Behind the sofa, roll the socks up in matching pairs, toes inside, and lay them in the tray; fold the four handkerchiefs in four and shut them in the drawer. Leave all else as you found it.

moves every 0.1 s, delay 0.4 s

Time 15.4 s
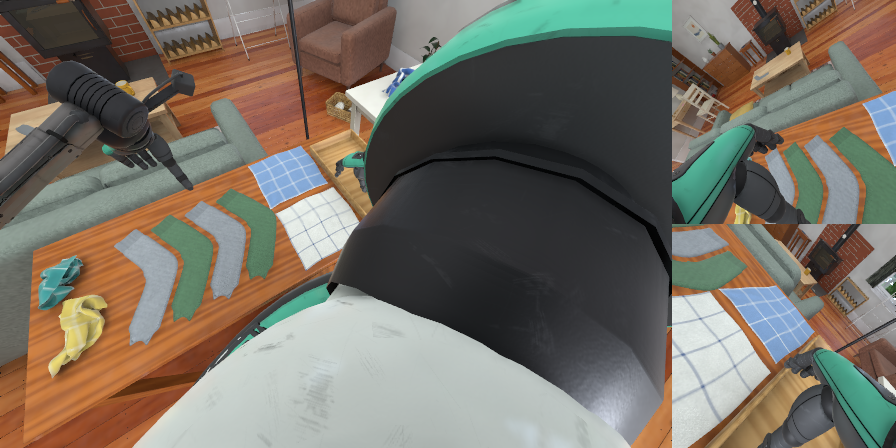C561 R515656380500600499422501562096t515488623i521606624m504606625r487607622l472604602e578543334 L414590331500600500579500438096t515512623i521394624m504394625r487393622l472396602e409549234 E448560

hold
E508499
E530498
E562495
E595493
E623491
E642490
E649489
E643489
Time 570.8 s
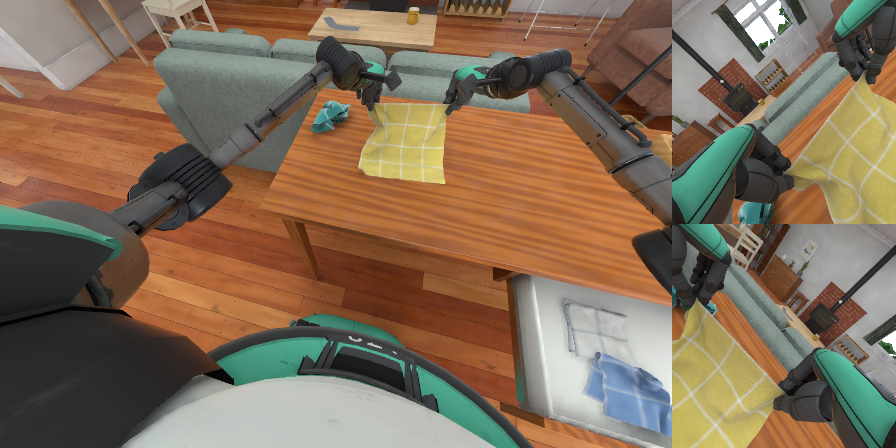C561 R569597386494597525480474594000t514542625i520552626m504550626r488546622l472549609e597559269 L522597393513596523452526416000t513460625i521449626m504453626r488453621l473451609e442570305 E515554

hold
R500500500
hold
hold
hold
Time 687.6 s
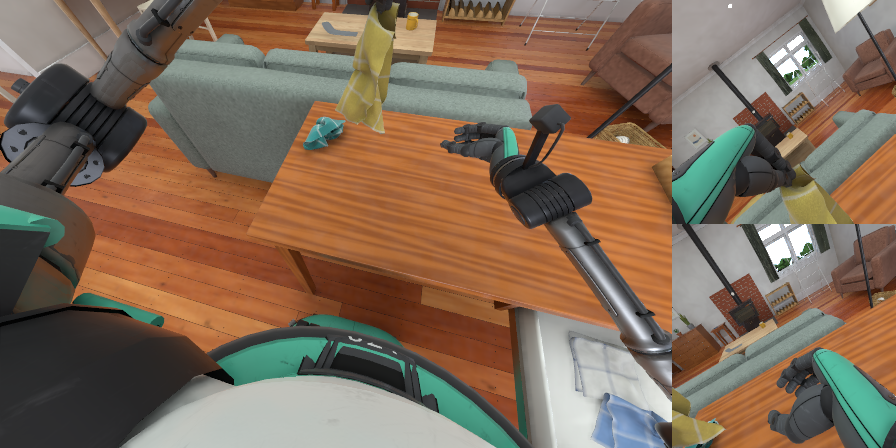C561 R559584344441543569576500565030t515524624i521569626m504570625r488570622l472572609e604585220 L518536367525586544458550425000t510457625i520455624m504446628r488453622l472451609e421545311 E515554

hold
hold
hold
hold
R494500508501494501500t500498500i500502500m500502500r500502500l500502500
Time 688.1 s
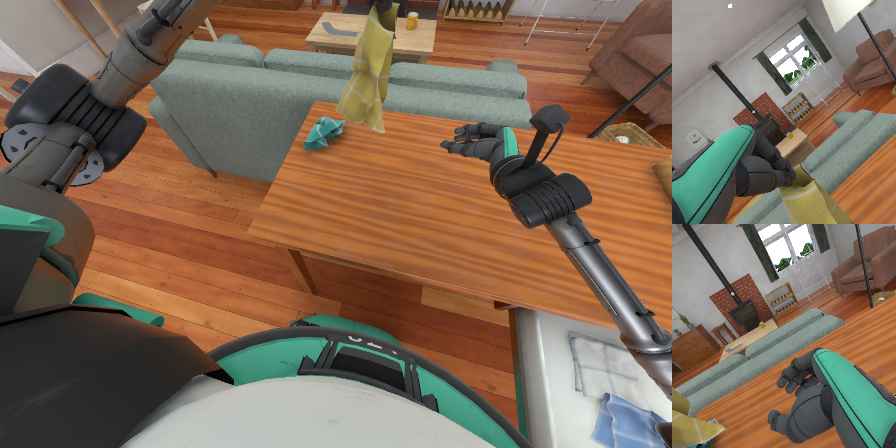C561 R559584344441543569576500565030t515524624i521569626m504570625r488570622l472572609e604585220 L518536367525586544458550425000t510457625i520455624m504446628r488453622l472451609e421545311 E515554

R488501517502487502500t500497500i500503500m500503500r500503500l500503500
R485502521502485502500
R484502521502485502500
R483502520502485503500 L500500500
R482503520502486503500
R481504520501487502500
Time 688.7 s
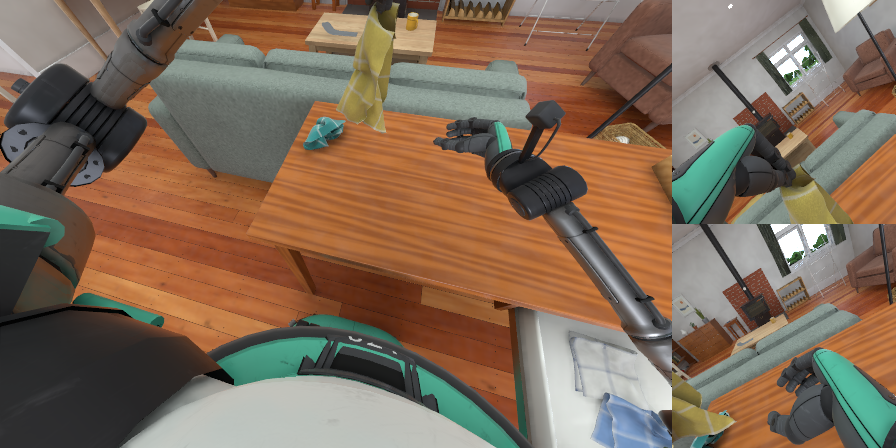C561 R555584348433541562568500573034t515522624i521571626m504572625r488572622l472574609e605584223 L518536367525586544458550425000t510457625i520455624m504446628r488453622l472451609e421545311 E515554

R479506521501488501500
R477507520501488502500
R476508519501489502500e500477534
R476508516501493501500e494487528
R475508513500497500500e485502520
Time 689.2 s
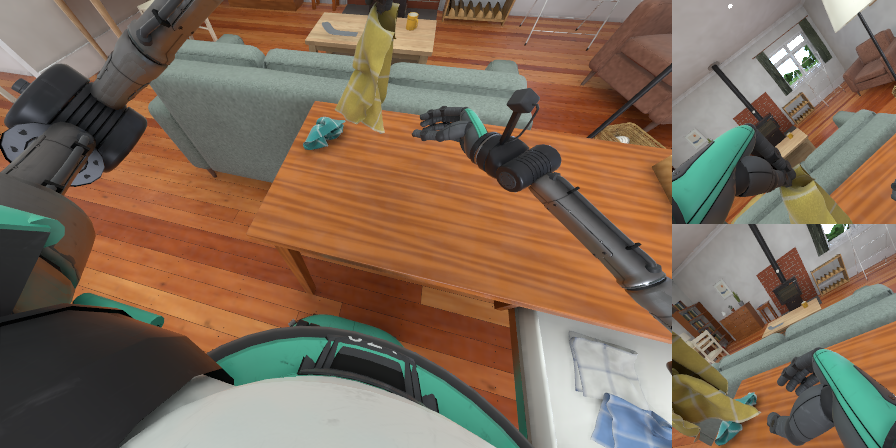C561 R545586357418536545549500587036t515521624i521572626m504573625r488573622l472574609e608576237 L518536367525586544458550425000t510457625i520455624m504446628r488453622l472451609e421545311 E515554

R472510510
R474510509
R483508505
hold
hold
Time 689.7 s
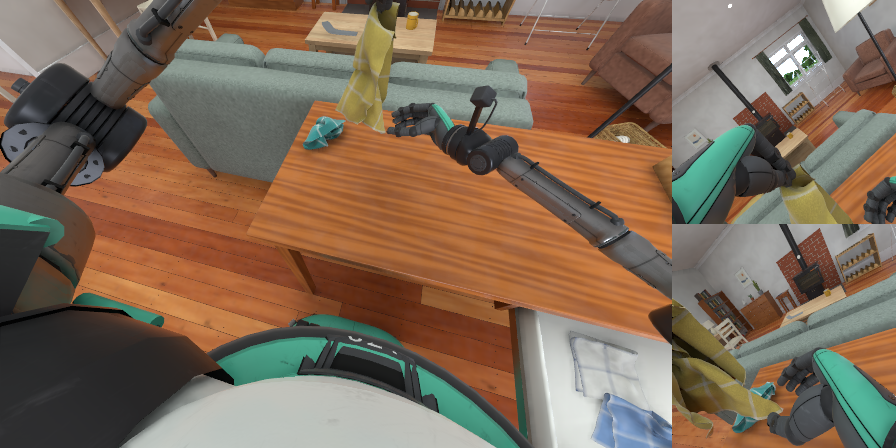C561 R530591366411534532534500594036t515521624i521572626m504573625r488573622l472574609e605570252 L518536367525586544458550425000t510457625i520455624m504446628r488453622l472451609e421545310 E515554

hold
hold
hold
hold
hold
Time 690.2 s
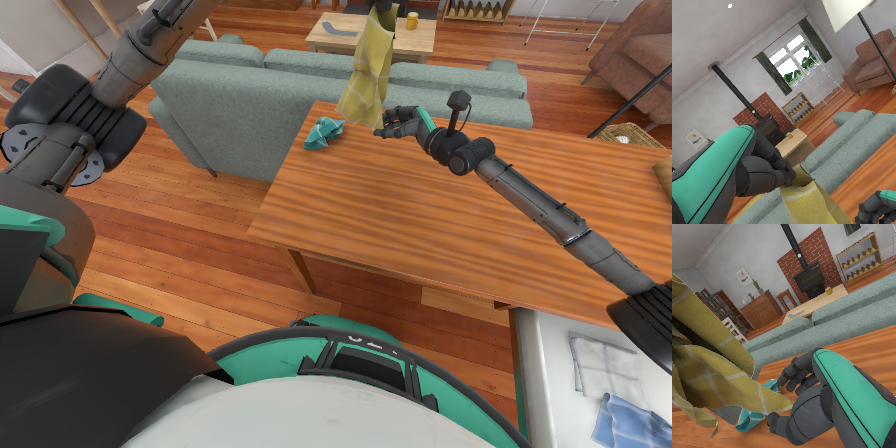C561 R524593368412534532534500594036t515521624i521572626m504573625r488573622l472574609e599575254 L518536367525586544458550425000t510457625i520455624m504446628r488453622l472451609e421545311 E515554

hold
hold
hold
hold
hold
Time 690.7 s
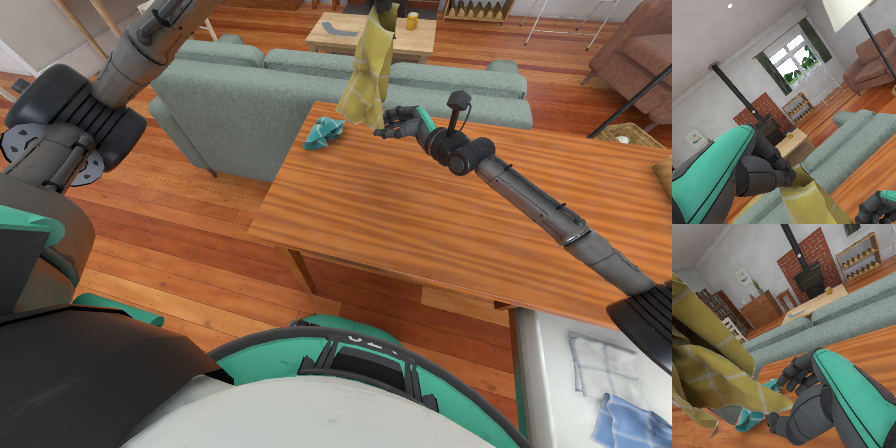C561 R524593368412534532534500594036t515521624i521572626m504573625r488573622l472574609e599575254 L518536367525586544458550425000t510457625i520455624m504446628r488453622l472451609e421545311 E515554

hold
Rt500501500i500498500r500499500l500499500
R499500500t500506500i500494500m500495500r500494500l500494500
R497502500i500494500
R497503500i500494500r500494500l500495500
R497502499500499499500t500504500i500493500m500495500r500494500l500495500
Rt500504500i500494499m500495500r500494500l500495500
Rt500504500i500493499r500494500l500495500
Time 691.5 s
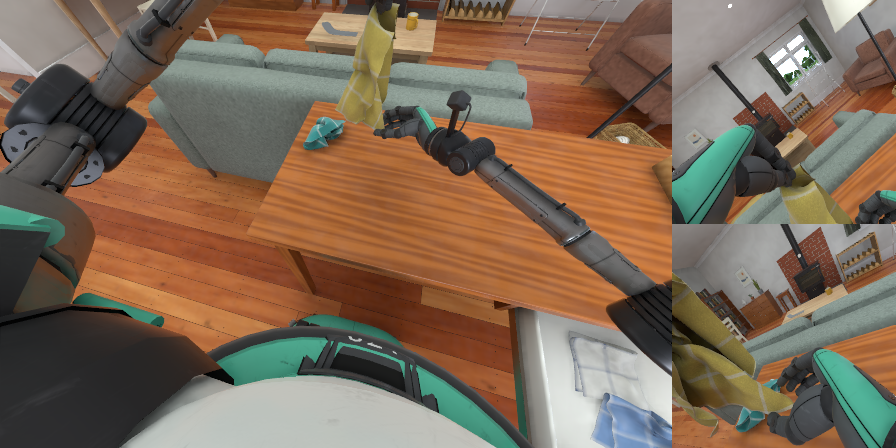C561 R524593368412534532534500594033t515523624i521570626m504572625r488572622l472573609e599575254 L518536367525586544458550425000t510457625i520455624m504446628r488453622l472451609e421545311 E515554

R500500500t500504500i500494500m500495500r500494500l500495500
Rt500504500m500495500r500494500l500495500
Rt500504500i500495500m500495500r500494500l500495500
Rt500504500i500494500m500495500r500494500l500495500
Rt500505500i500494500m500495500r500494500l500495500
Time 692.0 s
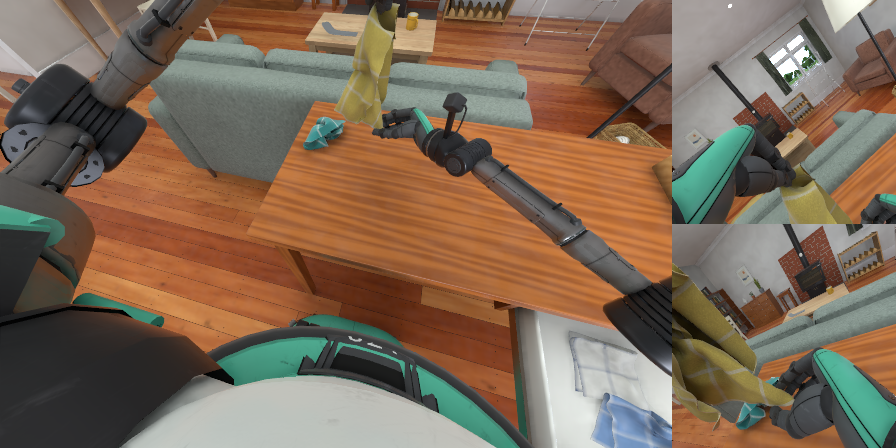C561 R523594368412535531533500594017t515530624i521560625m504564625r488562622l472564609e598575255 L518536367525586544458550425000t510457625i520455624m504446628r488453622l472451609e421545311 E515554

Rt500505500i500494499m500495500r500494499l500495500
Rt500505500i500494498m500495500r500494499l500495500
Rt500505500m500495500l500495500
Rt500504499i500498499m500495500l500495500
Rt500503499m500494500
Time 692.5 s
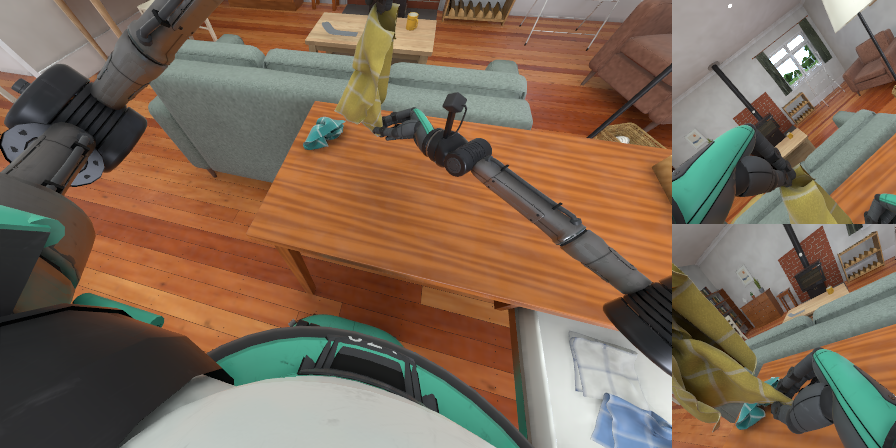C561 R523594368412535531533500594005t515535624i521553626m504557625r488553622l472557609e598575255 L518536367525586544458550425000t510457625i520455624m504446628r488453622l472451609e421545311 E515554

Rt501510497i499496499m500499499
Rt502517495i499493497m500498498
Rt503524492i499490496m501497497
hold
hold
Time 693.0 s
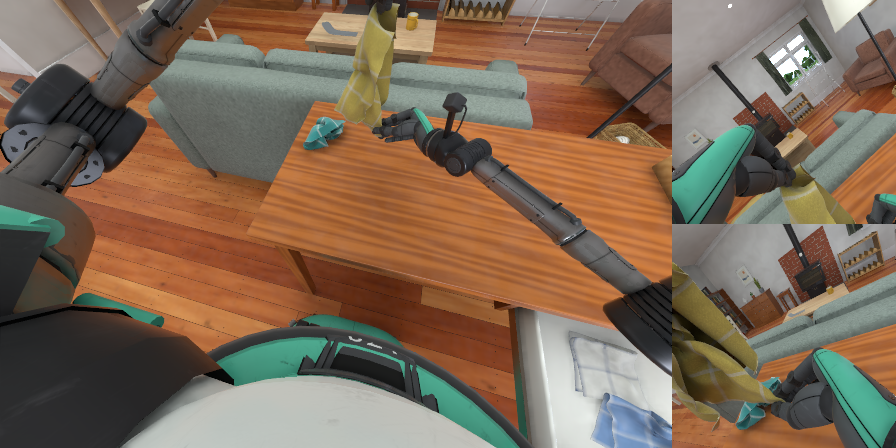C561 R523594368412535531533500594000t514535626i521548625m504550626r487547621l472550609e598575255 L518536367525586544458550425000t510457625i520455624m504446628r488453622l472451609e421545311 E515554

Ri496489495
hold
hold
hold
Rt504519493
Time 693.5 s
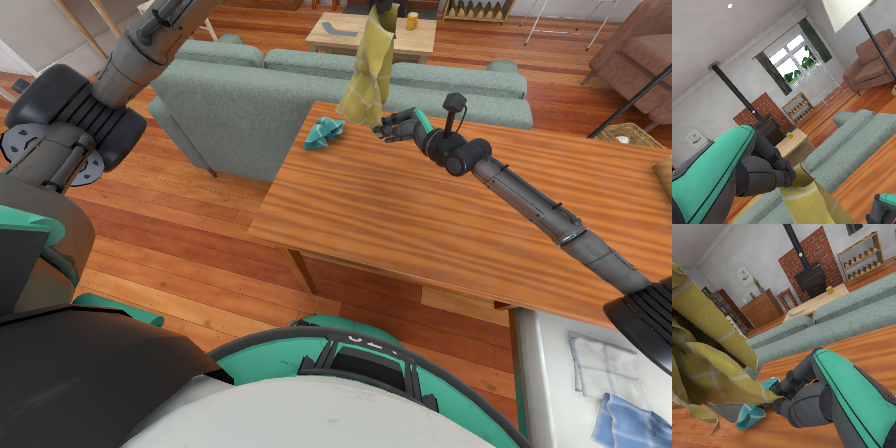C561 R523594368412535531533500594000t514539625i524549625m504551626r487547621l472549609e598575255 L518536367525586544458550425000t510457625i520455624m504446628r488453622l472451609e421545311 E515554

hold
hold
Ri500487495
hold
hold
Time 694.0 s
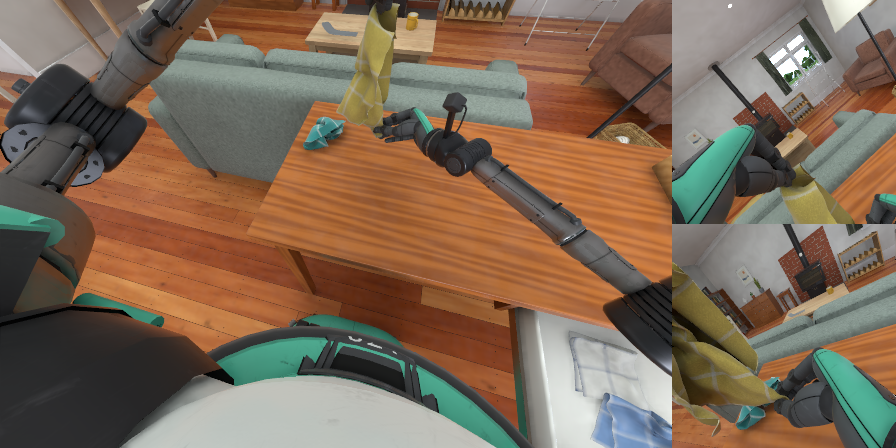C561 R523594368412535531533500594000t513540624i520550626m504551625r487547621l472549609e598575255 L518536367525586544458550425000t510457625i520455624m504446628r488453622l472451609e421545311 E515554

hold
hold
hold
hold
hold
R511490496501499494500 L489507499496501500500
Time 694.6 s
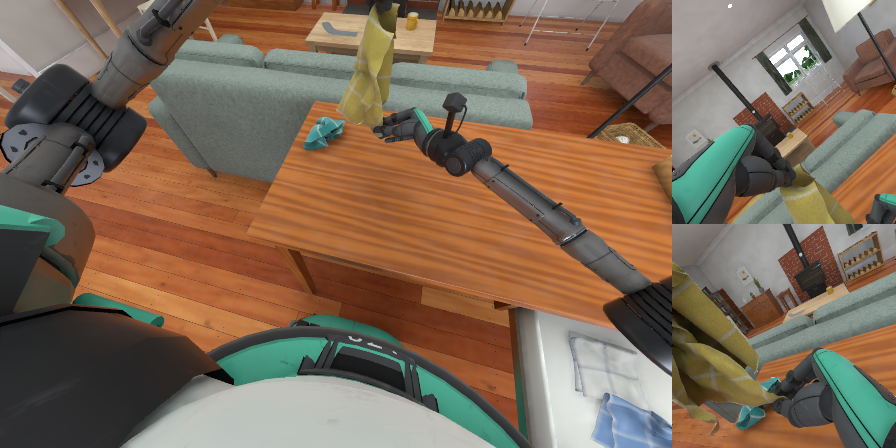C561 R523594368412535531533500594000t514540625i524549625m505551626r487547621l472549609e598575255 L518536367525586544458550425000t510457625i520455624m504446628r488453622l472451609e421545311 E515554

R521480492501497487500 L477514499492503499500e475501489
R524474491502496484500 L473517499491503499500
R522474491501496484500 L476517499491503499500
R521474492501496484500 L482517499491503499500
R520473492502496484500 L487519499490502499500
R518473492502497484500e515473497 L492519498491500496500
R516472493503498484500 L495520497491496493500
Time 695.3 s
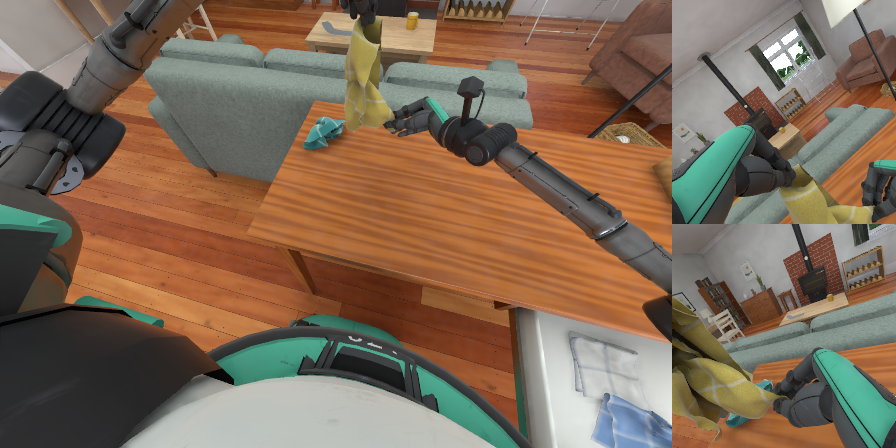C561 R530588366417547529530493595000t514540625i524549625m505551626r487547621l472549609e605568254 L511541367527590535456544422000t510457625i520455624m504446628r488453622l472451609e414546307 E515554

R514471493504499484500 L497520497492494491500
R513472493504499484500 L498520497492493491500
R513472493504499484500 L498521497492493490500
R512471494504499485500 L498522498492493490500
R510470494505499485500 L498522498492493490500
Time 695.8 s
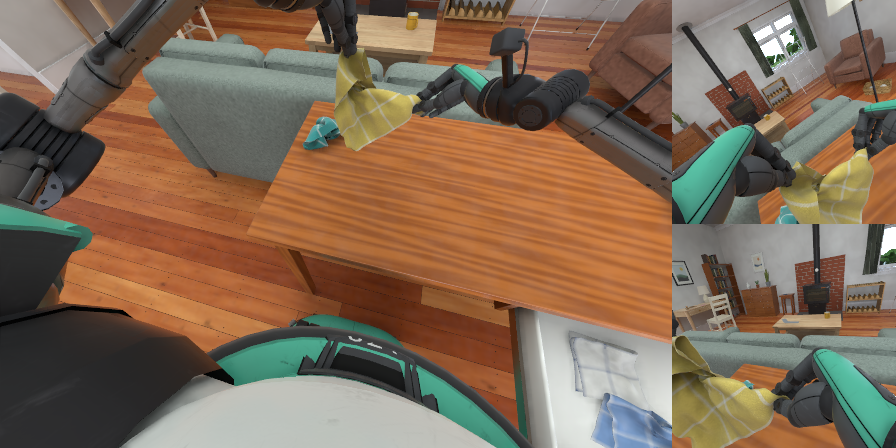C561 R541575362432568528521482596000t514540625i524549625m505551626r487547621l472549609e614554252 L505551365533592520458533416000t510457625i520455624m504446628r488453622l472451609e407549302 E515554

R508472495505499485500 L498521498493494491500
R505482497503500490500 L499513499496496494500
R501493499
L500500500
hold
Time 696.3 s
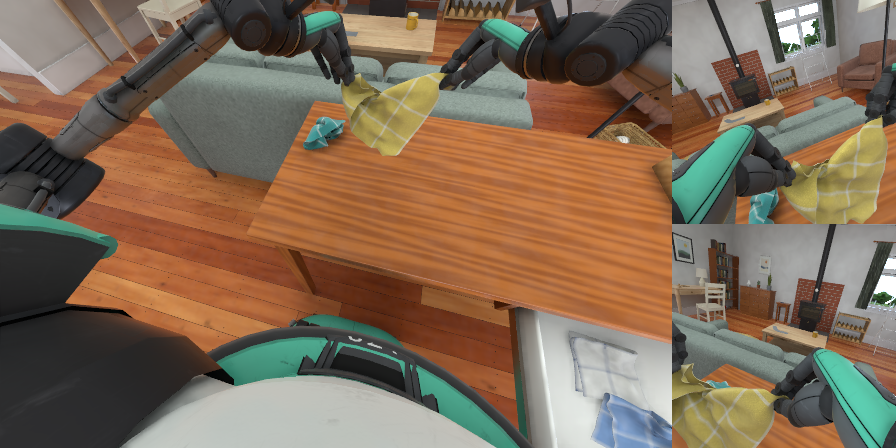C561 R548562359451581533514470594000t513540625i524549625m505551626r487547621l472549609e617546250 L504562364546588513473527408000t510457625i520455624m504446628r488453622l472451609e403555297 E515554

hold
hold
hold
hold
R501493499501500497500 L499503498498496495500
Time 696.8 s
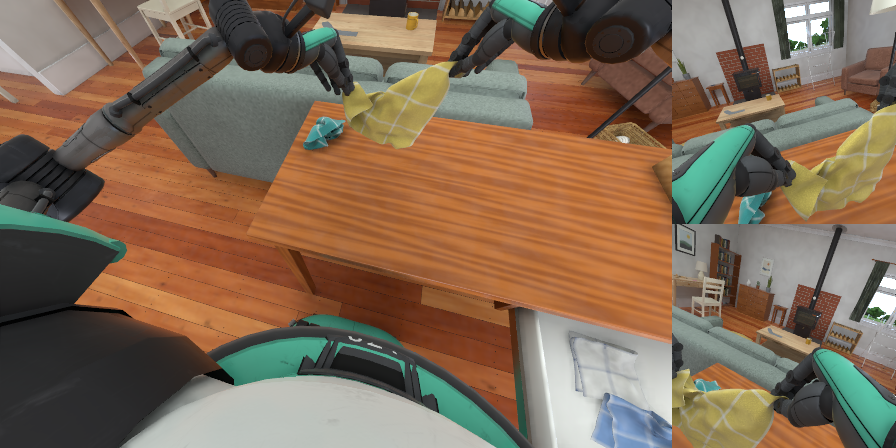C561 R550556358461585536510465593000t513540625i524549625m505551626r487547621l472549609e618543251 L504566364552585511479524405000t510457625i520455624m504446628r488453622l472451609e402556295 E515554

R502485498502501494500e501490502 L498507496497492489500t506486495i500499500m501505496r499495501l499495501
R501481498503502492500 L497509494497489487500t505504500i501488502m500494498r500490501l499489501e491507488
R501482498503502492500 L497509494497489487500t504518500i501480502m500492497r500481500l499481501
R501483498502501492500 L497509494496489487500t505516500i501479501m500486498r500485500l500482500
R502483498502501492500 L498510494496489487500t502517499r501491499l501488499
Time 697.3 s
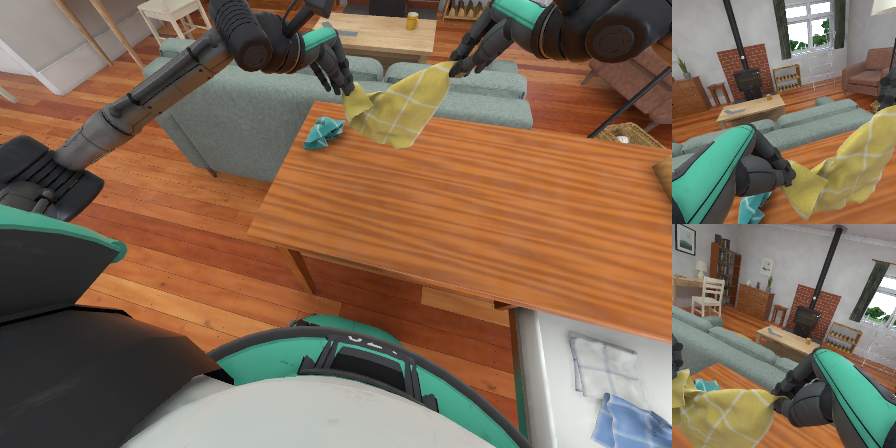C561 R550555358462585536509465593000t513540625i524549625m505551626r487547621l472549609e617543251 L504566363554584511482524405000t510457625i520455624m504446628r488453622l472451609e402557295 E515554

R502483498503501492500 L498509495497489488500t501508499r500493500l501494499
R501483498503502492500 L498509494497490488500t500504500m500498500
R501483497503502492500 L498509494497490487500t500501500r500496500
R501483497502501492500 L498510494496489487500
R502483498503501492500 L498510494496489487500
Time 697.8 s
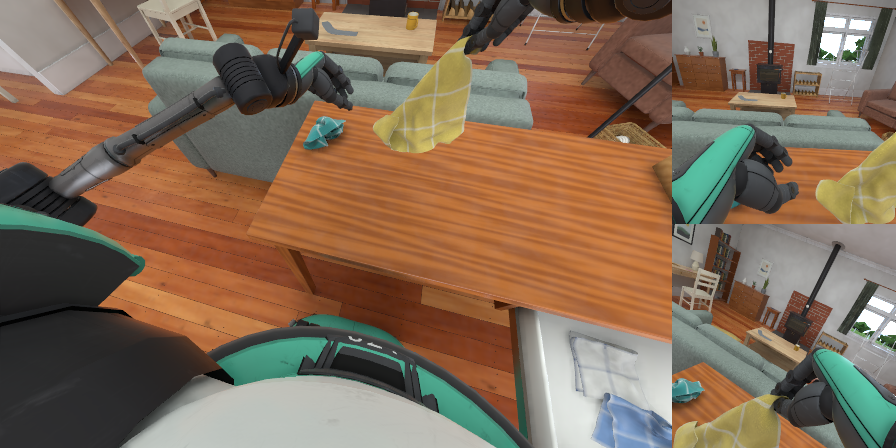C561 R552547357475588541507460591000t513540625i524549625m505551626r487547621l472549609e617538253 L503570361568571517504520402020t515470625i521435626m504435625r487436622l471432610e398562288 E515554

R502483499503502493500 L499509494497489487500
R502483498503502492500 L499510494497489488500
R501484498502501493500 L499509495497490489500e507517487
R501490499501501495500 L499505497498494493500
L500502498499498497500
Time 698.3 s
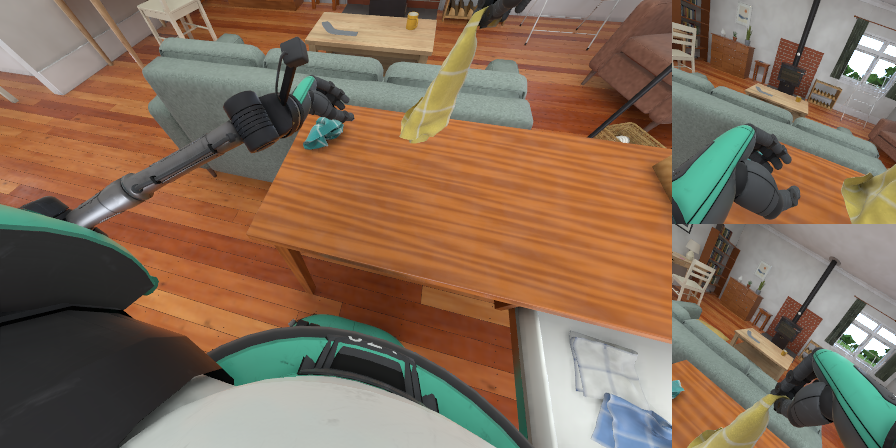C561 R553537356490588547502453588000t513540625i524549625m505551626r487547621l472549609e617534254 L502575358579554529529509405030t515476624i521431626m504431625r488430622l472428609e398571281 E515554

R500500500500500500500
hold
hold
hold
hold
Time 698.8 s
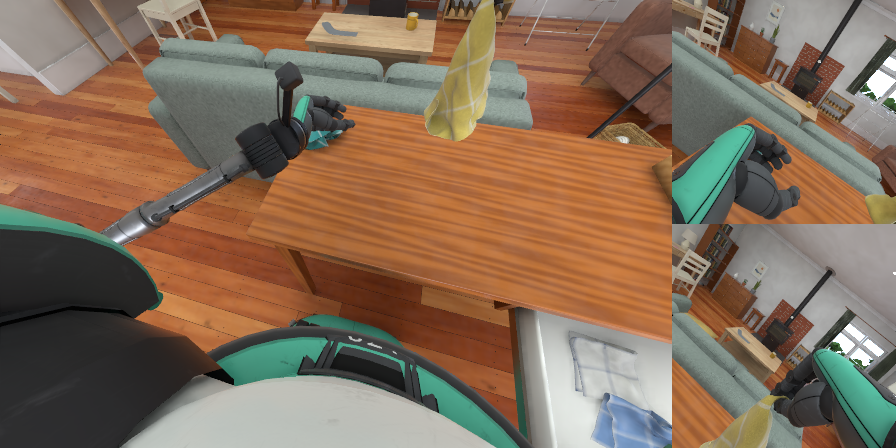C561 R554531356500587549500451587000t513540625i524549625m505551626r487547621l472549609e616531256 L502579356582542538542500409030t515476624i521431626m504431625r488430622l472428609e401578276 E515554

hold
hold
hold
hold
hold
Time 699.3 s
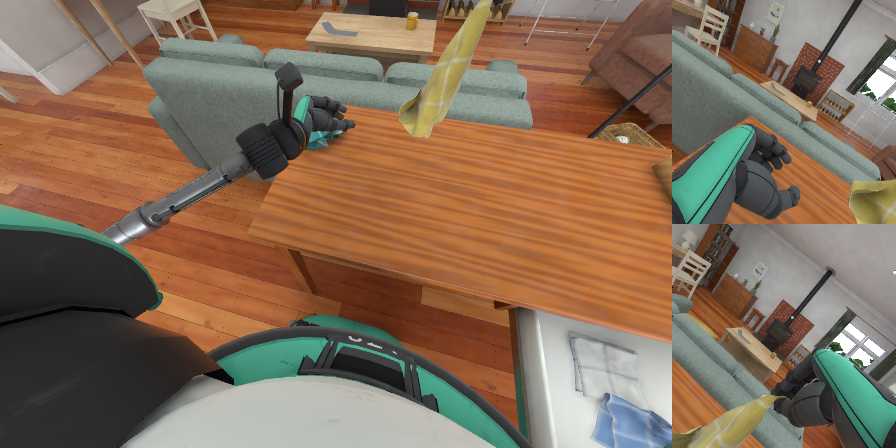C561 R554531356499587549500451587000t513540625i524549625m505551626r487547621l472549609e616531256 L502579356582542538542500409030t515476624i521431626m504431625r488430622l472428609e401578275 E515554

hold
hold
hold
hold
hold
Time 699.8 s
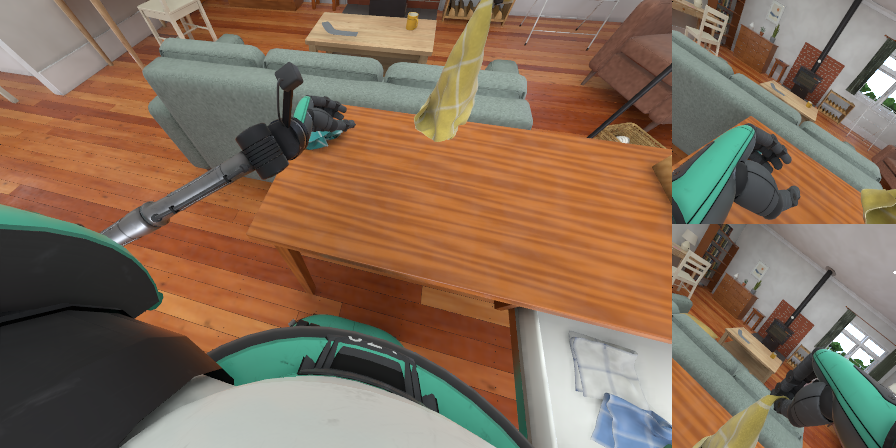C561 R554531356499587549500451587000t513540625i524549625m505551626r487547621l472549609e616531256 L502579356582542538542500409030t515476624i521431626m504431625r488430622l472428609e401578275 E515554

hold
hold
hold
hold
hold
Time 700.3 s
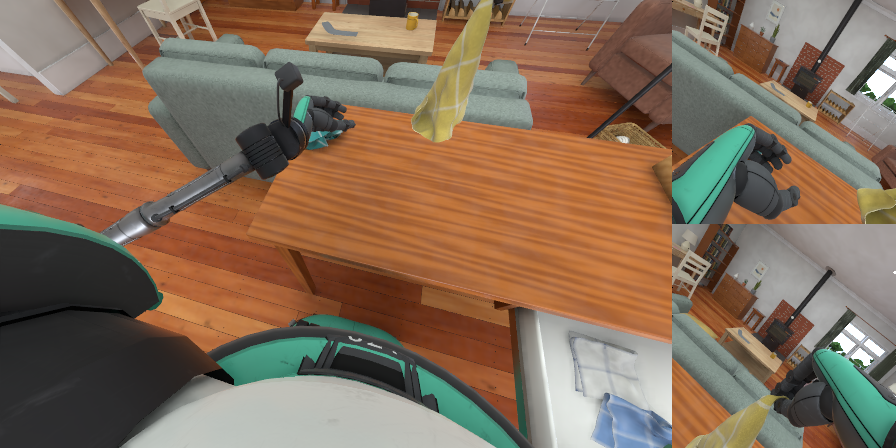C561 R554531356499587549500451587000t513540625i524549625m505551626r487547621l472549609e616531256 L502579356582542538542500409030t515476624i521431626m504431625r488430622l472428609e401578275 E515554

hold
hold
hold
hold
hold
